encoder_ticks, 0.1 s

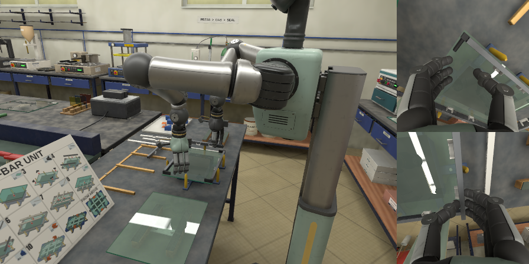R joints 105 34 -126 131 -66 -8 -96, 372 -188 954, 1 -8 -100, 15 -99 8, 5, tips 0 -13 145, 23 10 147, 0 9 146, -23 9 146. L joints 96 20 -117 111 -65 -4 -48, 434 78 930, 0 0 -100, 69 -73 0, 40, tips 0 30 145, 23 -28 147, 0 -28 146, -23 -28 146. Torso joints 827. Base. Camera -39 896 1456, 40 -84 -36, -90 -44 3
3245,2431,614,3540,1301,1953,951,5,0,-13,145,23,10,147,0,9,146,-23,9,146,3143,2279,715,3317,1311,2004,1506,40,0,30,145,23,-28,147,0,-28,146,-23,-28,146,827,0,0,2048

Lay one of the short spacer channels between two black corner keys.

3225,2439,632,3538,1285,1943,937,0,0,2,138,23,0,143,0,1,143,-23,1,143,3140,2280,713,3316,1314,2000,1505,40,0,30,145,23,-29,147,0,-27,147,-23,-28,146,828,0,0,2048
